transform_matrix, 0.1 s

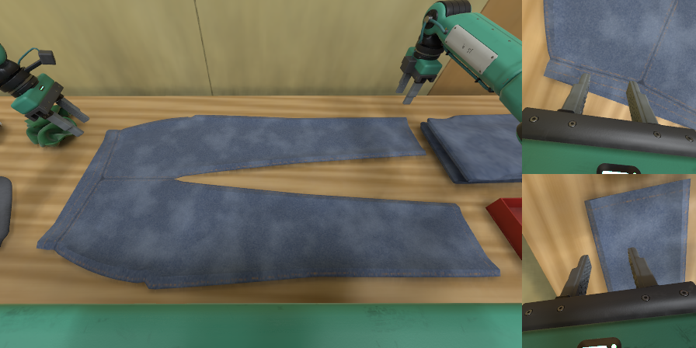R 767 -449 922, 0 -1 -100, -100 0 0, 50. L 612 484 933, 6 -39 -92, -98 -21 3, 50. Base. Head 0 52. Camera 131 1 1338, 61 0 -79, 0 -100 0
right matrix: -0.005 -1.000 -0.004 0.767 -1.000 0.005 -0.011 -0.449 0.011 0.004 -1.000 0.922; gripper: 0.050
left matrix: 0.204 -0.977 0.058 0.612 -0.896 -0.211 -0.391 0.484 0.395 0.028 -0.918 0.933; gripper: 0.050
base: 0.000 0.000 0.000
head: -0.001 0.907

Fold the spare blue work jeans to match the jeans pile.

right matrix: -0.005 -1.000 -0.004 0.767 -1.000 0.005 -0.009 -0.449 0.009 0.004 -1.000 0.922
left matrix: 0.166 -0.985 0.035 0.653 -0.922 -0.168 -0.349 0.453 0.350 0.025 -0.937 0.938
head: -0.003 0.907
